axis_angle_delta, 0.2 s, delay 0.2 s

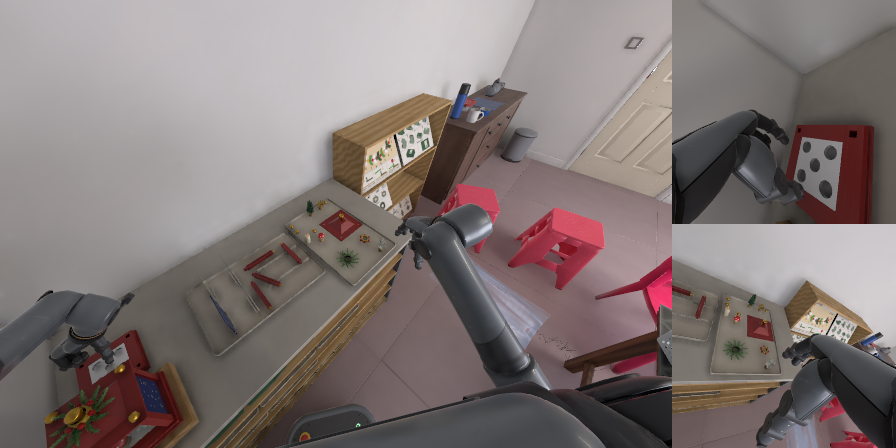R 474 -289 304, 0 0 -100, 100 0 0, 96, tips 17 -13 122, 29 106 124, 6 107 125, -18 107 121. L 406 625 92, -34 7 -94, -9 -100 -4, 39, tips 17 -8 124, 27 -84 125, 6 -44 75, -13 -40 67. Base. Camera 129 -14 808, 68 -13 -72, -18 -98 0

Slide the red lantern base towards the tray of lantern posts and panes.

right position: 0.0 -0.1 0.0
left position: 0.0 0.1 -1.2; rotation: 0.34 0.02 0.94 2.2; gripper: 4.0; thumb: 0.0 0.0 0.0; index: 0.0 0.1 0.0; middle: 0.0 0.0 0.0; ring: 0.0 0.0 0.1
base: 0.0 0.0 0.0
